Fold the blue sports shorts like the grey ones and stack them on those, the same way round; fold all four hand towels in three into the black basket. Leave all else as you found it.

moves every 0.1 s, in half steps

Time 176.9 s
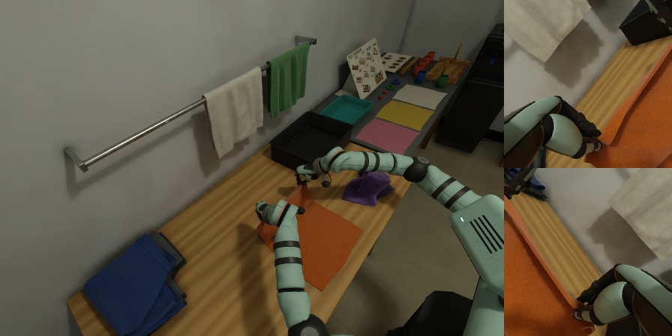C543 R532687426486599508415484550001t512530606i518543606m501543606e633662410 L494687385491599513558516420000t512469605i519459605m505459605e519664287

R447488544504502507500 L450488543505498505500
R450490543504502507500 L452488541507498506500
R455490540504504507500 L456488536507498504500
R463492532507504506500 L464492528507498506500
R474492522507502506500 L474494520505498505500
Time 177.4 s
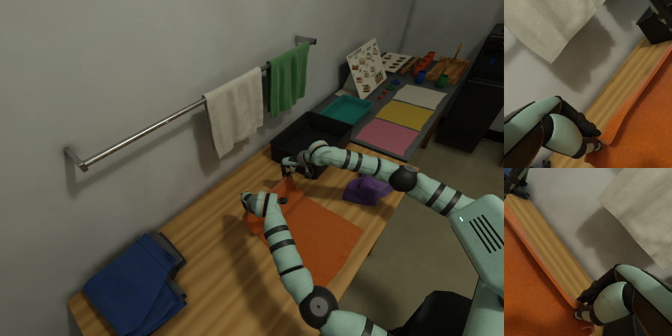C543 R519685438482598511417479552001t512530606i518543606m501543606e617661399 L481685396487598517559521422000t512469605i519459605m505459605e527662302

R489498510503502503500 L489496510
R505504495 L505502495500498500500
R521514481499500498500 L520514480496498499500
R535524468496500493500e537516534 L533526467495500497500e471518461
R543532460496500493500e542516538 L542532459493500494500
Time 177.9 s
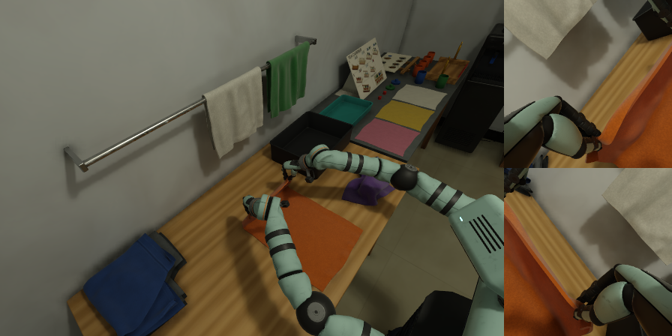C543 R523689434485598510417482552001t512530606i518543606m501543606e620663401 L484690393489598515560519422000t512469605i519459605m505459605e525664299

R548534457494500492500e543518534 L546534456493500494500
R545532460492500490500 L544530458491500494500
R542528463492500490500 L541528463490500491500
R540526465492500490500 L538526464490500491500
R538524466492500490500 L538526464490500491500
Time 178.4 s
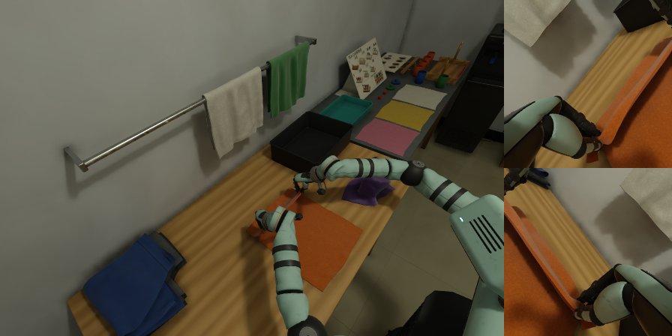C543 R534698424493600505416491553001t512529606i518543606m502542606e631666409 L496698382494600507561509421000t512469605i519459605m505459605e519668287

R538524466492500490500 L538524464490500491500
R540522467493500488500 L538522464490500491500
R538520466493500488500 L538520466489500493500
R535516470494500490500 L535518470491500494500
R527512476496500493500 L525512475493500494500
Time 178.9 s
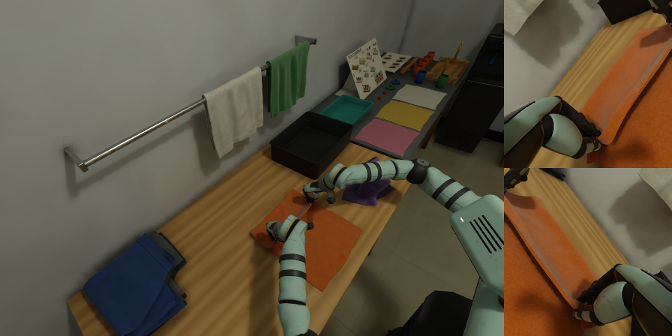C543 R543705415501600500416501554001t512529606i518543606m502542606e637667412 L505705373500600499561499421000t512469605i519459605m505459605e516669281

R519508484497500495500 L519508482495500495500
R511504490 L511502490497500497500
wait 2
R502496499
Ri497477488
Rt503523490i499488494m502498497 Lt503479491i498510495m499501498
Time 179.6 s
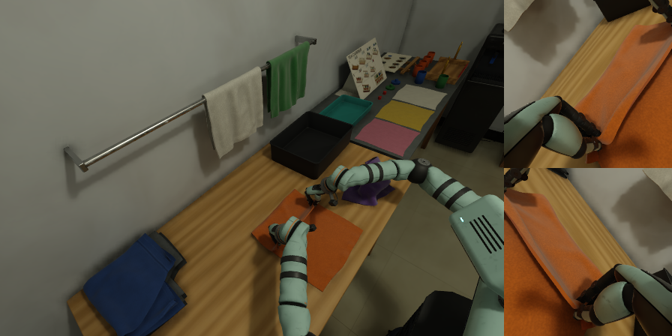C543 R545706414503600499416503554001t512529606i518543606m502542606e638667413 L507706372502600497561497421000t512469605i519459605m505459605e516669280

R505496497t501497499i500511501m500515501 L503498497t501504499i500487502m499482501
Rt500478499i499526500m500527500 L505498497t501522500i500472501m499473501
Rt499475499i497528499m501527499 L505496497t500527499i496467500m499476500
R503496497i498521498m502517499 L505496497i497479498m499485499
R505496495t500492499i499509499 L503496495t500509499i497491498m499492499
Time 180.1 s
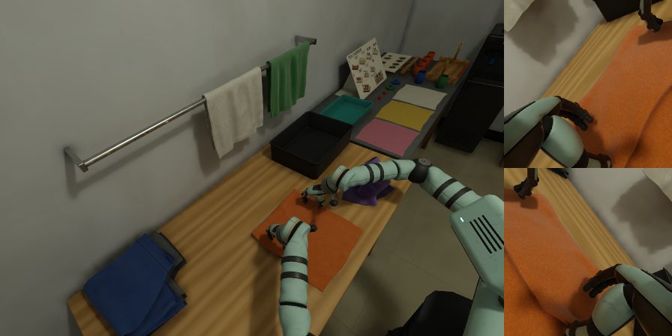C543 R546706413503600499416503554052t512507605i518571605m503571605e638667413 L507706372502600497561497421051t513493604i519429605m504431605e516669280

hold
L503496497i499500500
R503498497 L505496497
Ri500499500
R505496497 L505496497
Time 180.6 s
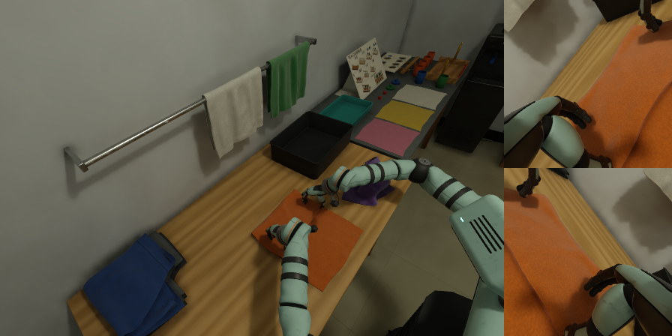C543 R546706413503600499416503554053t512506604i518572605m504572605e639667413 L508706371502600497561497421053t513494604i517428605m503428605e516669279

R505496497
R505496497 L503498497
R503496497 L503496497
R503490497 L503490497
R502484499 L502484499
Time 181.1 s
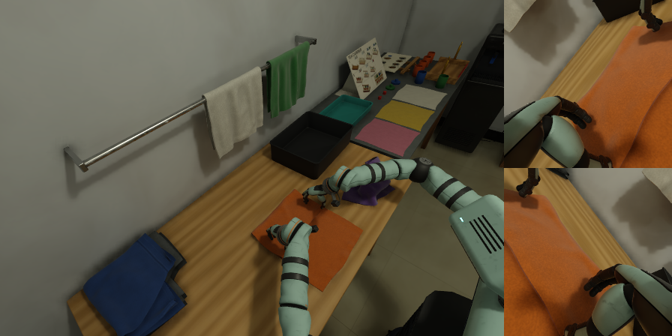C543 R547705412503600499416503554053t512507604i518572605m504572605e639667413 L508705371502600497561496421053t513494604i517428605m503428605e516669279

R502476499 L502476499
R500468498 L502468499
R500460498 L502462499
R502458499 L502458499
R502462499 L502462499
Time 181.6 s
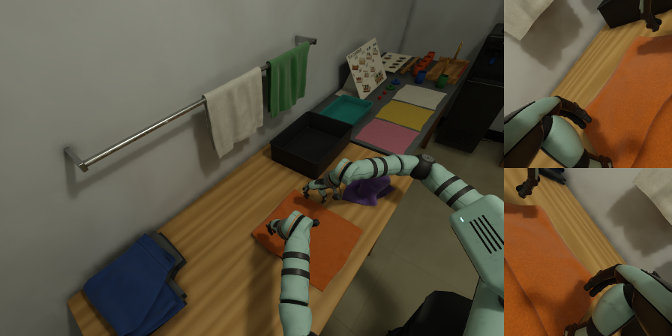C543 R547696412503600499416503554053t512507604i518572605m504572605e639663413 L508696371502600497561497421053t513494604i517428605m503428605e516665279

R502470499 L502468499
R500482498 L502482499
R500492498 L500492498
hold
hold
R513496489t500504500i500497500m500497500 L511496488t500496500i500503500m500503500
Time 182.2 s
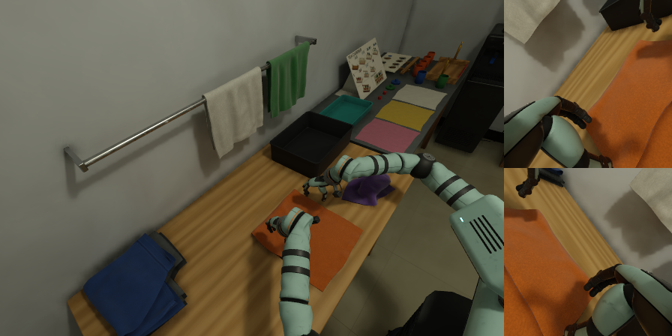C543 R547693412503600499416503554053t512507604i518572605m504572605e638661412 L508693371502600497561496421053t513494604i517428605m503428605e516663280

R526496480t500506500i500495500m500495500 L522496479t500494500i500506500m500505500
R537498470i500495500 L534498465502500500500t500494500m500505500
R547498462501500502500t500505500i500495500m500495500 L543500455501500502500t500495500i500505500m500505500
R555500456t501507500i500495500m500498500 L548500450501500502500t500496500m500501500
R557502455500500502500t500501500i500498500m500498500e541490510 L550502449t500488498i500508499m500504499
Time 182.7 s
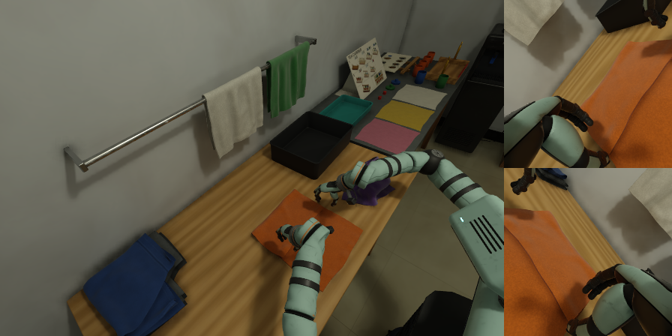C543 R555694405501600500416501554040t513513604i518566605m504566605e647659415 L516694362501600499561499421040t513487604i517435605m503434605e514661271

R557502455500500502500t500505500i500496500m500497500 L551504447500500500500t500499500i500501500m500501500
R556504452t500499500i500501500m500499500 L551506447500500500500t500492499i500505499m500504499
R558510453t500499500i500501500 L553512447t500505501i500496501m500500501
R558518453 L553518446
R555526454 L550526449
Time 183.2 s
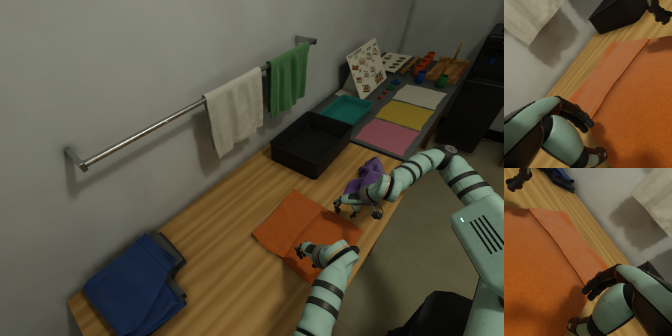C543 R571696393500600500416500554037t513515604i518564605m504564605e657657417 L530697348500600500562500421032t513482604i517438605m503436605e513659260

R550532457 L547532454
R540538465 L538538464
R529540474 L527540474
R519536484 L517536484
R511528490 L511528490
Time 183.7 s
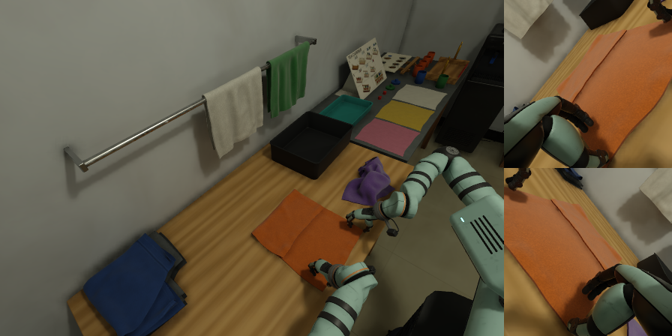C543 R582708383500600500416500554038t513514604i518564605m504565605e660660418 L540708338500600500562500421038t513486604i517435606m503435606e513663257

R505514495 L508514494
hold
hold
hold
R503500497503500503500 L502500499503500503500
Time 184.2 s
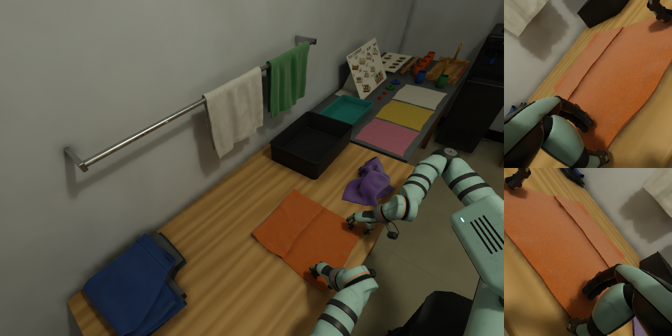C543 R583710383500600500416500554038t513514604i518564605m504565605e660661418 L541710337500600500562500421038t513486604i517435606m503435606e513664257

R503504497503500505500 L502504499505500503500
R503506497503500505500 L503506497505500503500
R505506497503500505500 L503508497505500503500
R505508495503500505500 L505508497505500503500
R503506497503500505500 L505506497503500503500
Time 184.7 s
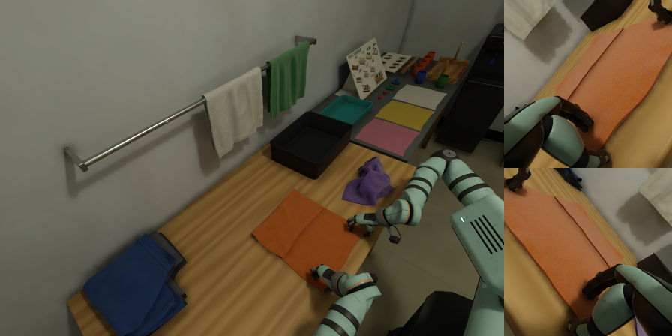C543 R583713382495600503416494554038t513514604i518564605m504565605e661664418 L542713337497600505561506421038t513486604i517435606m503435606e513666256

R503502497 L503502497501500502500
Rm499500500
Li501501500
hold
Rt500502500i500497500m500497500 Lt500497501i500503500m500503500
R500500500t500504500i500495500m500495500 L500498502t500495500i500506500m500506500
R498502501502500500500i500495500
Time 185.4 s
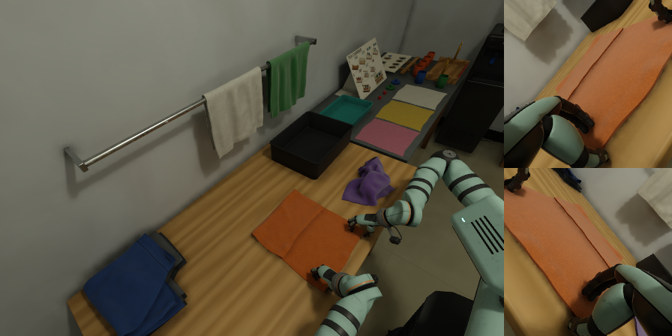C543 R583713382494600504416493554033t512516604i518562605m503562605e661664418 L542713337496600505561507421032t513483605i518439606m503439606e513667256

R495502503t500504500i500495500m500495500 L497500503t500494500i500506500m500506500
R498502501500500500500t500504500i500495500m500495500 L497500503i500506500m500506500
R498502501i500495500m500495500 Lt500496500i500506500m500506500
R497502503t500505500i500495500m500495500 L499500504t500495500i500506500m500506500
R498502501i500495500m500495500 L497500503t500494500i500507500m500506500
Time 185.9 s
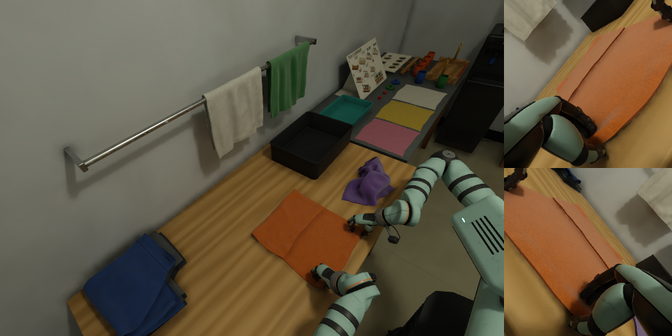C543 R582713383494600504416493553024t512519605i518555606m503555605e661664418 L541713338496600505561507421018t513477605i518447606m503447606e513667257

R498502501t500505500i500494500m500495500 L500500502i500507500m500506500
R498502501t500505500i500494500m500495500 L500500502t500494500i500507500m500506500
R498502501t500505500i500494500m500495500 L499500504t499494499i500508499m500506499
R498502501t500505500i500493500m500495500 L500500502t499494500i500508499m500506500
R498502501t500505500i500493500m500495500 L500500502t500494500i500507499m500506500
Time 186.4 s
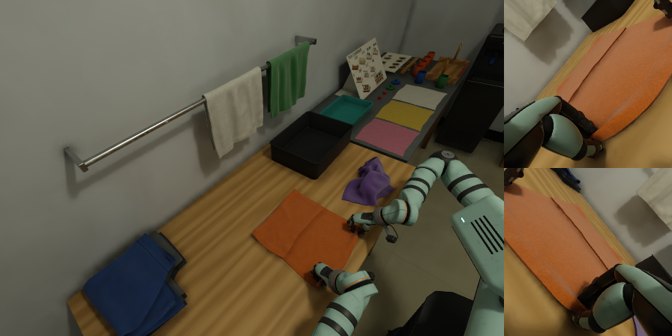C543 R581713384494600504416493553011t512525605i518547606m503548605e660665418 L540713339496600505561507421005t513472605i518455606m504454606e513667257

R498502500t500505500i500493499m500495500 L500500502t500493499i500503499
R498502500t500506500i500492498m500495500 L500502502t500497499m500507499
R498502501t500506500i500493498m500495500 L499502504t500488497i499507498m500504498
R498502501t500507500m500495500 L497502503t502477491i498515494m500507496
R498502501t500503499i500498499m500494500 Lt504466484i497521490m501510494
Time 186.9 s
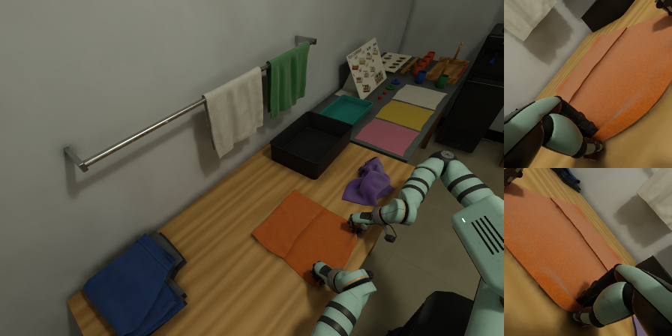C543 R580712384494600504416493553003t512527606i518542606m503543606e659665418 L539713340496600505561507421002t513471606i519457606m503457606e513668257

R498504501t500507498i499497499m500499499 L497502503t504464482i497522489m501511494
Rt502519494i498489495m500495497
Rt503530488i497483491m501493495 Li496522488
Rt505537482i497477487m501490494
Lm498511494
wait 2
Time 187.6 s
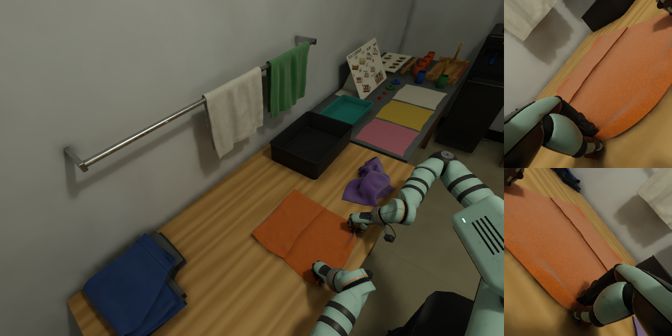C543 R579712384494600504416493553000t513529605i518542605m504542605e659665418 L539713340496600505561507421001t514471606i518458606m506458606e513668257

hold
R500492502 L500490500
R499480504 L498478501
R497466505 L495464505
R494452509 L492452506
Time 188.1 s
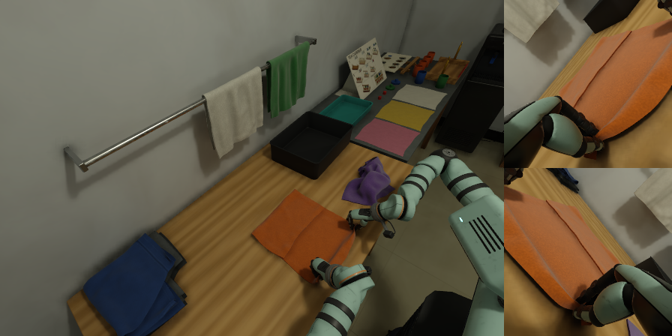C543 R578708386494600504416493553000t513529605i518542605m504542605e660663418 L538707341496600505561506421001t514471606i518458606m506457606e513665257

R488446514 L487448511
R481448516499500498500 L481448516498500500500
R476450523 L476448523
R470452527499500498500 L472452528499500498500
R470458529499500498500 L470458529499500498500
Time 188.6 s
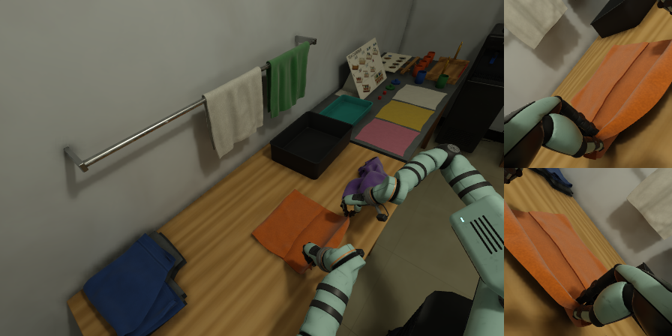C543 R572694392497600502416496554000t513529605i518542605m504542605e658656417 L531694347498600503561504421001t514471606i518458606m506457606e513659260

R468464529499500498500 L470464529497500497500
R467468533499500498500 L467470531497500497500
R464472536497500495500 L462472534497500497500
R461478538497500495500 L459476537497500497500
R459482537499500496500 L459480539496500499500
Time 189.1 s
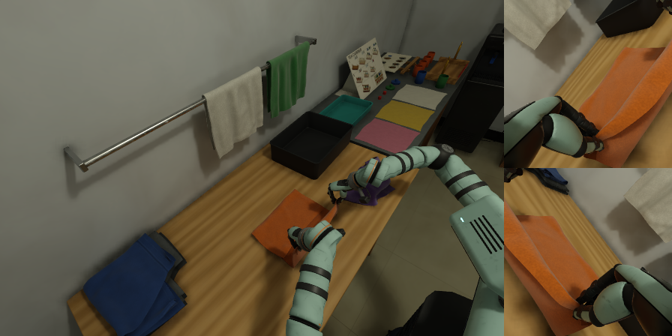C543 R561687402501600499415502553000t513529605i518542605m504542605e651655415 L520687357501600499561499421001t514471606i518458606m506458606e514657267

R459486537499500496500 L459486539496500499500
R459492537497500497500 L459492537497500497500
R459500539497500497500 L459500537497500497500
R459510539499500496500 L459508537497500497500
R459518537499500496500 L461516538496500499500
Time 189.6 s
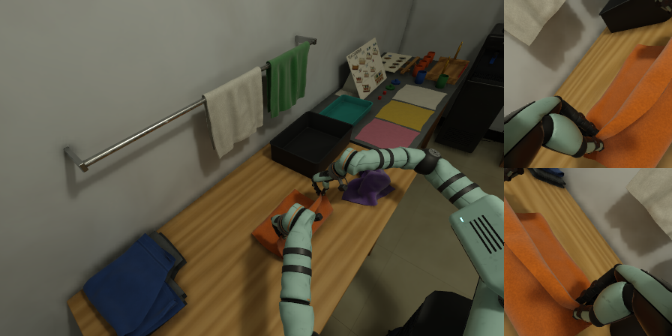C543 R550688413507600496416508553000t513529605i518542605m504542605e640656413 L509688368505600494561492421001t514471606i518458606m506458606e516658278

R461522538499502496500 L461522538496500499500
R464522536499502498500 L462524536497500497500
R465524532497500497500 L465524530497500497500
R470530529497500495500 L470530529497500497500
R472536528499500496500 L472536528496500499500
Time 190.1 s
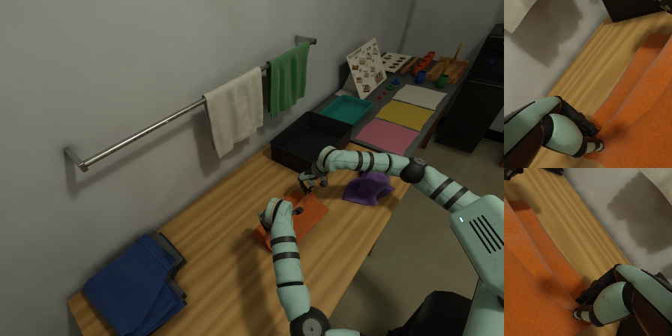C543 R540695422512599492416514553000t513529605i518542605m504542605e629661407 L499696378509599489560486421001t514471606i518458606m506458606e520663290

R473538524499500496500 L473538524496498499500
R478538521499500496500 L478536521497498497500
R484532514 L484530514496500499500
R492522508500500498500 L492522508
R499510504 L497510503
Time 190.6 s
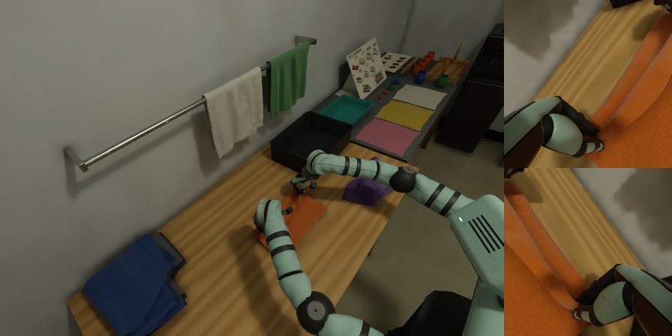C543 R534704427515598490417518552000t513529605i518542605m504542605e619665401 L493704383511598486560482422001t514471606i518458606m506458606e526666300

hold
hold
hold
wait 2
L503496495
R505496495
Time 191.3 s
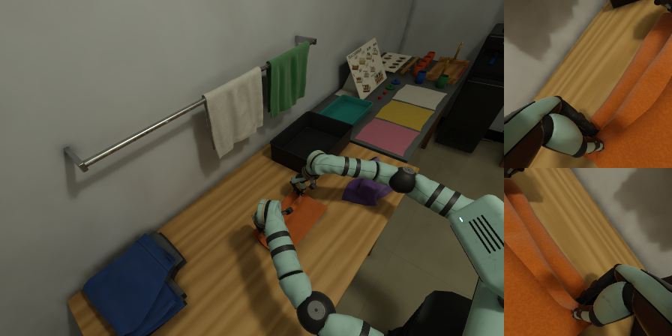C543 R534704427515598491417518553000t513529605i518542605m504542605e619666401 L493704383510599486560483422001t514471606i518458606m506458606e526667300

hold
hold
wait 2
R502496499t503530486i497482491m500493496 Lt503468485i497518491m498508495
R502496500t501511495i499501499m500507500 L500496498t500488495i499500499m498495499
R502496500501500502500t500487500i500522502m500523501 L500496500502500500500t499513499i500479501m498478501
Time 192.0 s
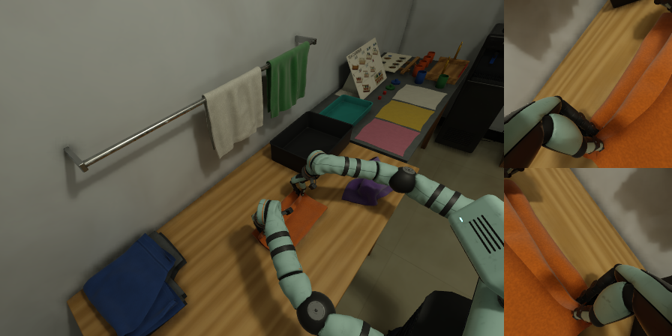C543 R534704427515598491417518553001t512529605i518543606m503543605e619666401 L493704383510599486560483422002t514471606i518457606m506456605e526667300

R500498500503500505500t500478499i500527500m500527500 L500498500t499523499i500472500m498473500
R500498502t500475500i499523499m500522500 L500498500503500503500t499526499i499475499m498477499
R500496502501500502500t500485499i499513498m500511499 L500496500505500503500t500514499i499486498m499488499
R500496500503500505500t500495499 L498496500503500503500i500495499m500496499
R500496500503500505500t500499500i500502500 L498496501503500503500i500499500
